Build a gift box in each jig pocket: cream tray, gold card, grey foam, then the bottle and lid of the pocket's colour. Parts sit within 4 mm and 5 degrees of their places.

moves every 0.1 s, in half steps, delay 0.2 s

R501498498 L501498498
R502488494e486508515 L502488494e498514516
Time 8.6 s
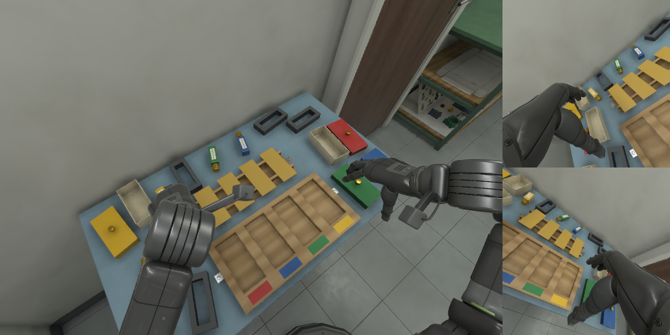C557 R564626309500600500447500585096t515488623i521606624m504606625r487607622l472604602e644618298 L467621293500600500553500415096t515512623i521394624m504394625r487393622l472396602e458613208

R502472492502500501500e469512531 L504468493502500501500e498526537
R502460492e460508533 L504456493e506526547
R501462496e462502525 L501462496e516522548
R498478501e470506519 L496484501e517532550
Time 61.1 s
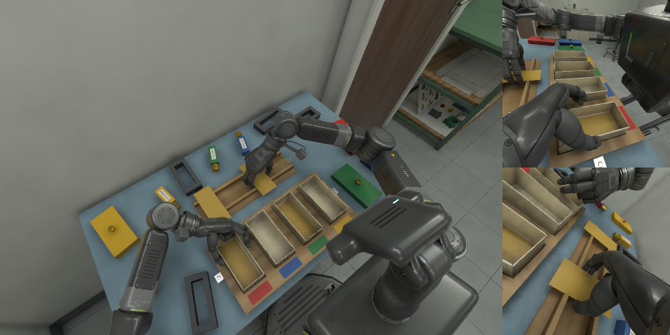C557 R505687356499600500420499441060t515509624i524584625m506584625r490541564l479539558e598657368 L486676289542572445421500439072t515497624i524410625m506409625r490459566l479461559e437654227

R502448499 L488486528514500510500
R507428498499500498500 L483488541520500516500i500499500
R522414494491500493500e494454500 L477490552526502520500
R541414486484500489500e502456501 L473492559530502521500
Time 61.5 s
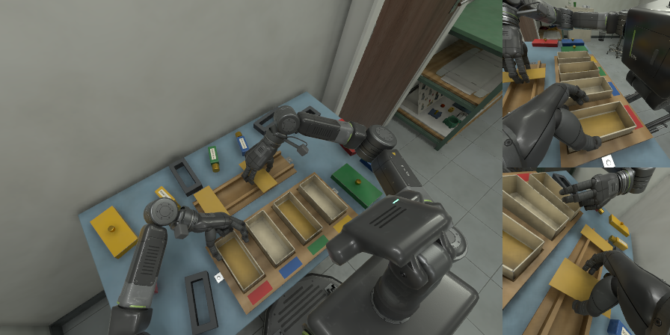C557 R505680356499600500420499441060t515509624i524584625m506584625r490541564l479539558e597654368 L484675294538578450421500439073t515497624i524409625m506409625r490459566l479461560e438653229

R561434482478500483500e518474501 L473494561532500521500
R575456475472500480500e532490503 L473496561531500523500
R582478475470500479500 L471498560529502523500
R582492475470500479500 L473498559529502523500
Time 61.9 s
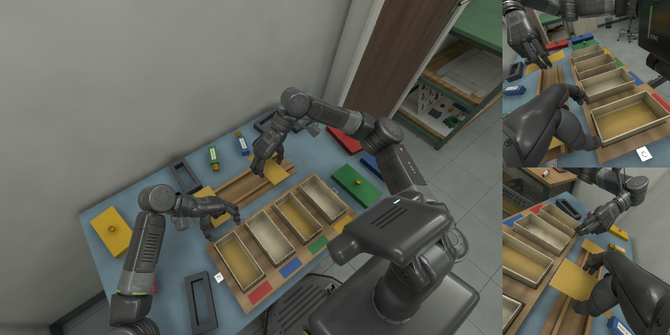C557 R515665353509599487419499441060t515509624i524584625m506584625r490541564l479539558e599646368 L477674307525591468420501440074t515497624i524409625m506409625r490459566l479461560e438650235

R582500473469500477500 L474502557530500521500
R582500473469500477500 L475508551528500518500e503496513
R582500473469500477500 L478522544524500517500
R580500472468500479500 L482532536521500514500
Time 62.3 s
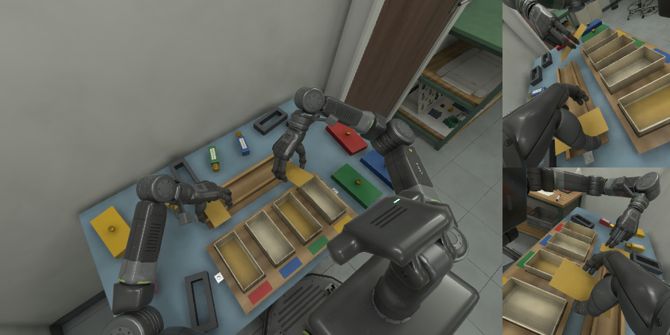C557 R533663347523591467419499441060t515509624i524584625m506584625r490541564l479539558e608648369 L470675321510599488420501440074t515497624i524409625m506409625r490459566l479461560e439649240

R573500475472500480500e550514493 L490534522514502510500
R562500480478500483500e543508493 L497526510
R544500485483500487500 L502514501
R528500489488500490500
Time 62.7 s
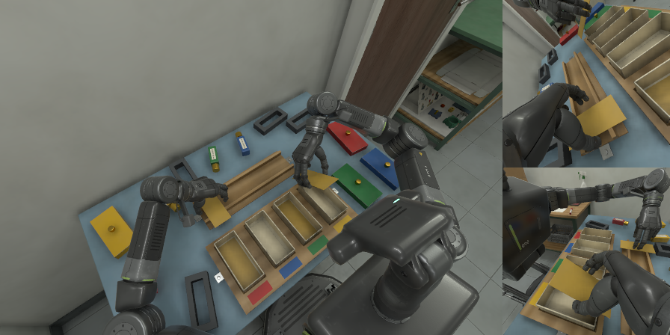C557 R549662341536578449419499442060t515509624i524584625m506584625r490541564l479539558e620653368 L466682328501600500419501441074t515497624i524409625m506409625r490459566l479461560e440650241

R514498494
hold
hold
hold
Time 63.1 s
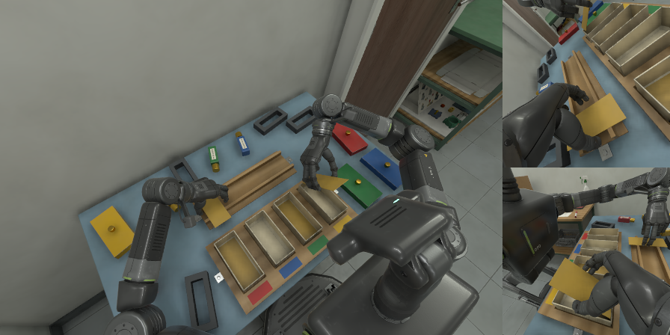C557 R555663339540572444419500442060t515509624i524584625m506584625r490541564l479539558e625654368 L466683328501600500419500441074t515497624i524409625m506409625r490459566l479461560e440651241

hold
hold
R499500498
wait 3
R501500496502500501500 L501508498502498501500
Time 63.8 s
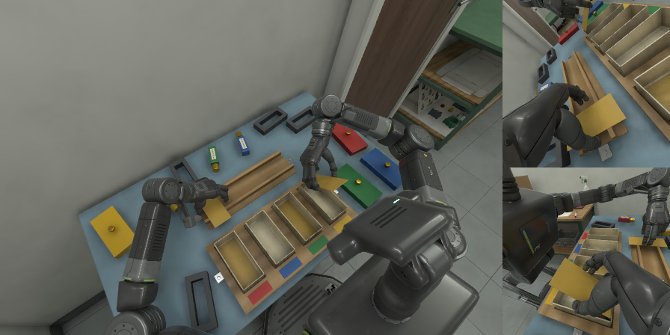C557 R554663339540572444419500442060t515509624i524584625m506584625r490541564l479539558e625654368 L466683328501600500419501441074t515497624i524409625m506409625r490459566l479461560e440651241

R502504494 L498516499t500497500i500503500m500503500
R502512492503500503500 L499518498i500501500m500501500
R502520492 L501514498t500497500i500501500m500501500r500500499l500500499
R502530494 L502508499t500495500i500505500m500504500r500501500l501500500
R501540496 Lt500495500m500505500
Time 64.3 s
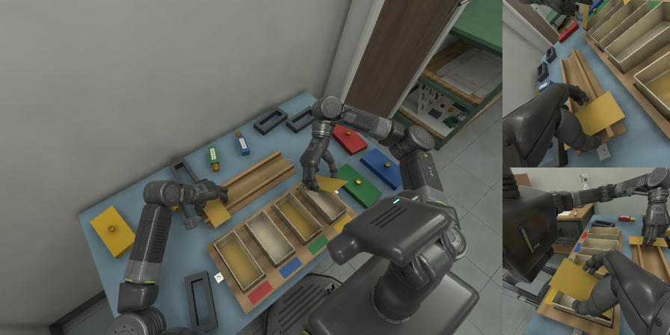C557 R555664339540573445419500442060t515509624i524584625m506584625r490541564l479539558e626654367 L466686328501600501420501441070t515495624i524411625m506410625r490459566l479461560e439653241

R500540500 Lt500496500i500505500m500505500r500500501l500500501
R499532502 Li500501500m500501500
R499524502 Lt500498500i500501500r500500499l500500499
R502516501502500501500t501502500 Lt500497500i500501500m500501500r500500498
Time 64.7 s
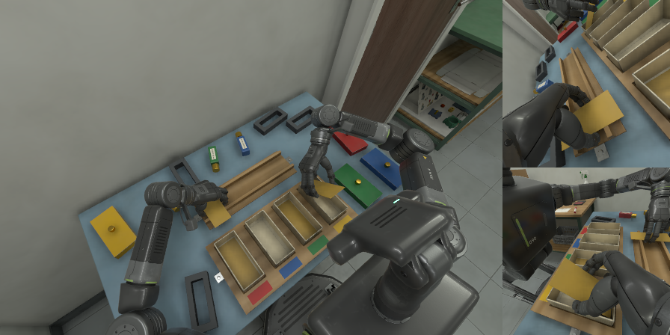C557 R555672338539574445419500441060t515509624i524584625m506584625r490541564l479539558e627658367 L466687328501600501420501441061t515491624i524415625m506415625r490460566l479461560e439653240

R502508501t500501500i500499500 Ll501500498
Rt500499500i500501500m500501500 Li500502500r500500498
Rt500498500i500502500m500502500
Rt500498500i500503500m500503500
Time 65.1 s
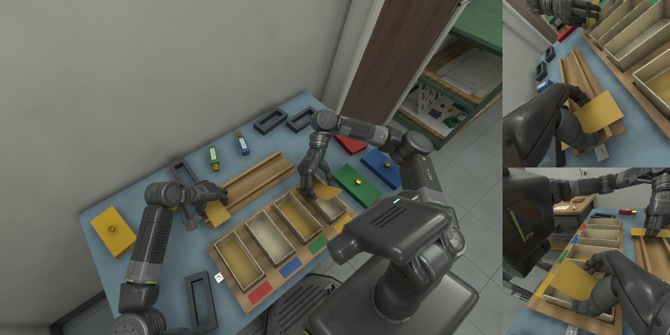C557 R555676339539574445419500441060t515509624i524584625m506584625r490541564l479539558e627660367 L466687328501600501420501441060t515490624i524415625m506415626r490460565l479461558e439653240

R501498498t500497500i500503500m500503500
Rt500496500i500505500m500504500r500500501l500500501
Rr500500502
Rl500500501
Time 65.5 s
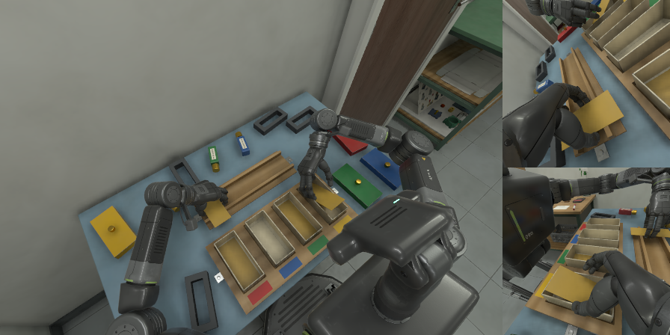C557 R554676339539574446419500441065t515507624i524587625m506587625r490541564l479539558e627660367 L466687328501600501420501441060t515490624i524416625m506415626r490460564l479461558e439653240

Rl500500501
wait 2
R501490504502504501500 L501486498
R502482515504508501500t500497500i500502500m500503500 L501472498
R503478534507516504500e518482497 L502448499
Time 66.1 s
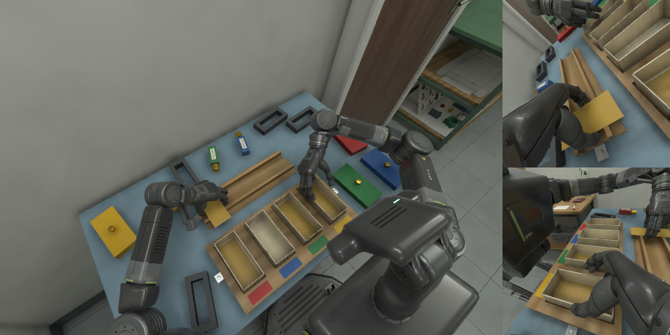C557 R554676339539574446419500442072t515504624i524590625m506590625r490541566l479539559e627660367 L466687328501600501420501441060t515490624i524416625m506415626r490460564l479461558e439653240

R503482551511524507500i500502500e526480495 L507430496499500498500
R503486563512530508500 L522416489491500493500
R504492569515534506500 L536416481484500489500
R505494574517536507500 L551432475478500483500e508466523
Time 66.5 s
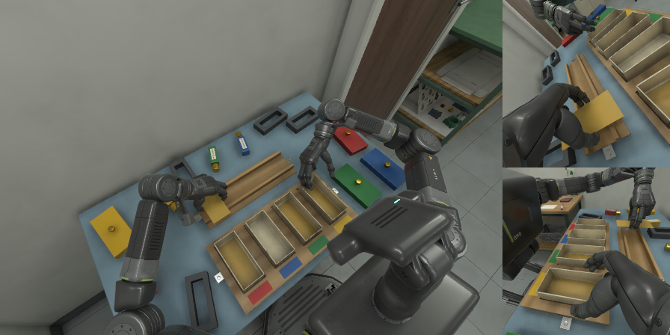C557 R554673348529579445411500453077t515501624i524592625m506593625r490541566l479539559e631656366 L467676328502600500420501440060t515490624i524416625m506415626r490460564l479461558e440649242

R505496574517536505500 L563456468472500480500
R503496571517536505500 L568480465470500479500
R501496571518536503500 L568492465468500479500
R501496571518536501500 L568498465469500477500
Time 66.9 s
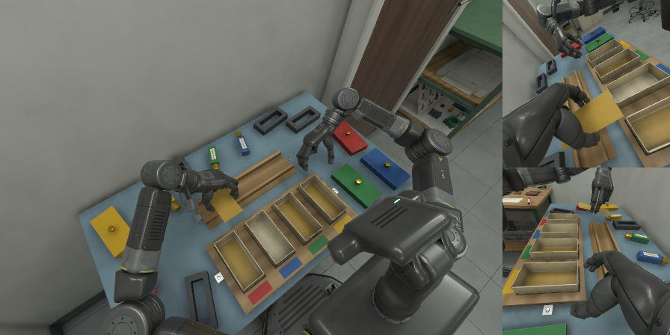C557 R554672364512585449402500478077t515501624i524593625m506593625r490541566l479539559e637654364 L479663322514598483420501440060t515490624i524416625m506415626r490460564l479461558e441643246

R501496571518534501500 L568500465471500477500e504512509
R501496571519534499500 L568500463471500477500e504512509
R502496569519536499500 L568500465470500479500e504514509
R502498569519536497500 L561502467472500480500
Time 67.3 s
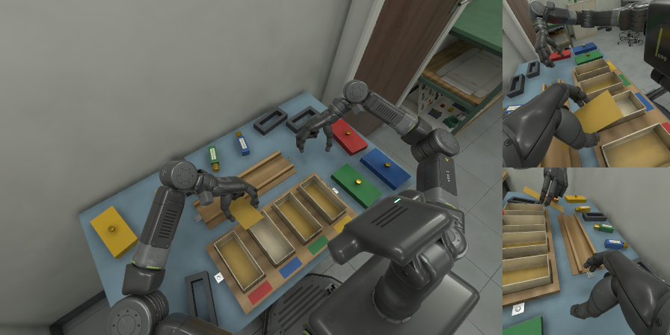C557 R553672380499591459400500504077t515501624i524593625m506593625r490541566l479539559e641653363 L494663314529588462420501440060t515490624i524416625m506415626r490460564l479461558e442645248

R501496571518536495500 L551500473478500483500
R499496570518536495500 L537498479485500487500
R497496570518536495500 L523498486490500491500
R497496570519536493500 L510498492
